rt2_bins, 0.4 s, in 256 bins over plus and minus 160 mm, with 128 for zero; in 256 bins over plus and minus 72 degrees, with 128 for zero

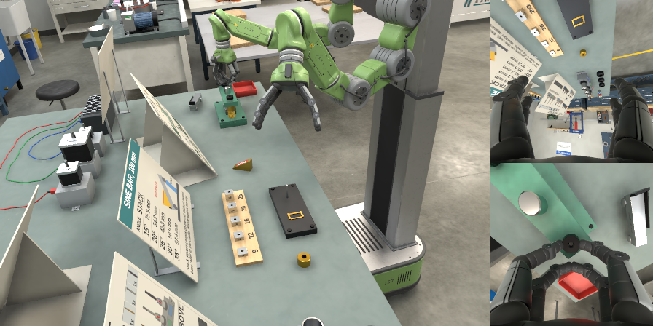R 521 -339 120, 0 0 -100, 72 -69 0, 20, tips 19 -18 145, 18 18 145, -18 4 140, -18 -4 140. L 535 435 285, 30 57 -77, -88 47 0, 126, tips 18 74 147, 18 -74 147, -18 -74 147, -18 74 147. Base. Camera 830 1262 737, -18 -82 -54, -96 26 -8

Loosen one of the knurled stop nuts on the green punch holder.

0 132 126 128 128 128 161 248 128 128 128 128 128 128 128 128 128 128 128 128 128 128 128 128 128 128 0 128 128 128 128 128 128 128 128 128 128 128 128 128 128 128
